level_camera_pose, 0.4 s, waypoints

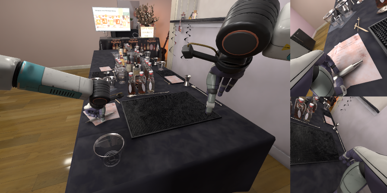R 194 196 338, 0 100 0, 44 0 90, 93, tips 15 -10 122, 21 103 119, 4 105 123, -13 105 119, -28 101 98. L -217 403 507, 0 100 0, 64 0 -77, 0, tips 17 -35 105, 19 -59 104, 6 -36 87, -8 -31 78, -18 -32 70. Camera 400, 0 48 88, 100 0 0
R549549335500600500544500590093t500500500i500500500m500500500r500500500l500500500 L446601377500600500564500423000t500500500i500500500m500500500r500500500l500500500

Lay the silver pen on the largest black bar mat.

L446598377500600500564500423000t501496497i501505497m501502495r500501496l502501496
